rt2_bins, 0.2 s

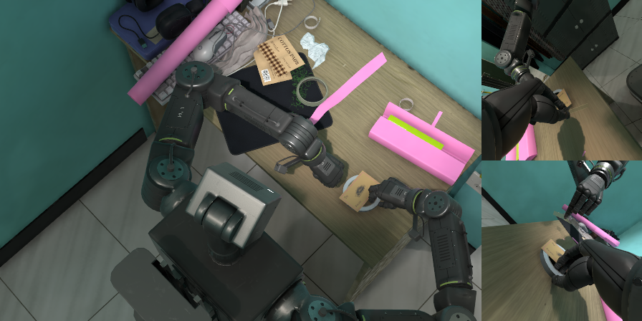R 470 -95 766, -5 27 -96, -16 95 27, 9, tips 13 28 104, 20 49 105, 6 50 106, -8 34 52, -18 34 47. L 392 23 832, 13 10 -99, -14 99 9, 0, tips 13 -36 105, 14 -45 106, 6 -37 58, -8 -35 51, -18 -33 47. Camera -138 -296 2359, 25 31 -92, 71 -70 -4

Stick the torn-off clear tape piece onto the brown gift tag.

0 128 128 128 128 128 128 255 128 128 128 128 128 128 128 128 128 128 128 128 128 128 128 136 121 127 127 107 108 255 128 128 128 128 128 128 128 128 128 128 128 128 128 128 128
